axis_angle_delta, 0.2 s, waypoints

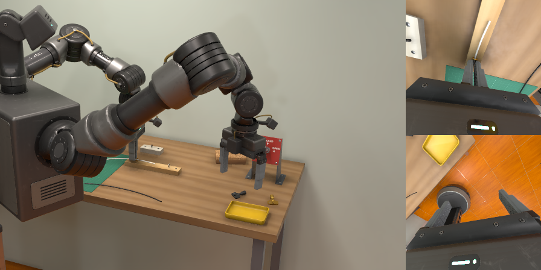R 438 -436 216, 0 0 -100, 0 -100 0, 110. L 529 141 36, 0 0 -100, -86 -51 0, 5. Base. Camera -546 -1274 860, 65 65 -38, 72 -69 5

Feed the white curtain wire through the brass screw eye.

right position: 0.0 0.0 0.0
left position: 0.0 -0.1 0.0; rotation: -0.75 -0.67 0.00 0.1; gripper: 2.8
base: 0.0 0.0 0.0
